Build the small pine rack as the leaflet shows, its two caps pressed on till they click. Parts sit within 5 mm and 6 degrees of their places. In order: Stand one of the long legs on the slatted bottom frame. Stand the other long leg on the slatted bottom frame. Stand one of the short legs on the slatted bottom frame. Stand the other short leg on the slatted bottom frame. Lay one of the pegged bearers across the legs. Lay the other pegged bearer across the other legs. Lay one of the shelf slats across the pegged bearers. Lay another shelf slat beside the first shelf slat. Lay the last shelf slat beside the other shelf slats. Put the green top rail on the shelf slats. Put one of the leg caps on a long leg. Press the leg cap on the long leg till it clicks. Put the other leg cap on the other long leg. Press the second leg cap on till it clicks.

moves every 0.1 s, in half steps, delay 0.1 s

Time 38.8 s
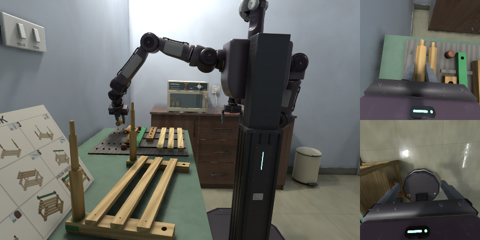C512 R590576594500600500600500504110e643552528 L408572568498588548600501501027e462455524

L581458419480506506500
L582462412479506504500
L581464408477508503500e548444542
L579466404477508503500
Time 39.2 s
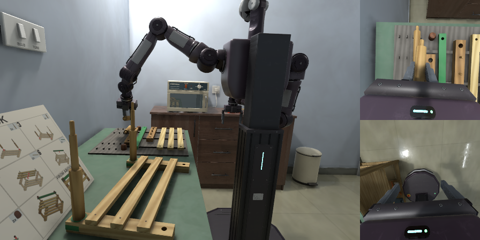C512 R590576594500600500600500504110e643552528 L424563551495593536600506497027e472437532

L578470402479508504500
L576472401477508506500
L564476414482506504500
L541484442487504501500
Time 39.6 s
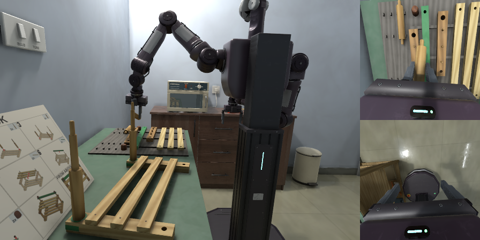C512 R590576594500600500600500504110e643552528 L439557533494597522599509491027e483427540

L525492460490504501500
L521494465493502501500e507502518
L523492466493502501500e504512530
L523492466493502501500e503536559
